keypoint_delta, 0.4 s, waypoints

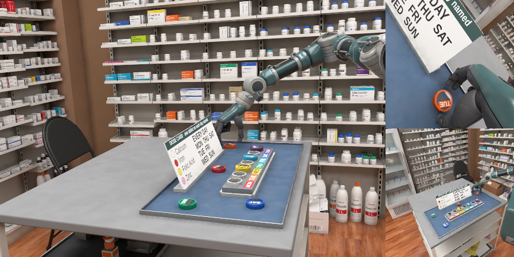R 119 348 1402, 1 100 2, -99 1 -14, 57, tips 15 10 125, 24 82 125, 6 82 125, -10 41 66, -21 39 59. Base. Camera 379, -1 21 98, 100 5 0

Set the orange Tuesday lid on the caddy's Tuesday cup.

R500515501496500498504499499t500500500i500500500m500500500r500500500l500500500
